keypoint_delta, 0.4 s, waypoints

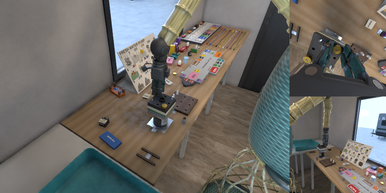R 67 550 738, 1 100 0, 38 0 92, 31. Base. Camera 744, 0 63 78, 100 0 0

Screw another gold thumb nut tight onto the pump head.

R501501498540500502458500500 B500500500
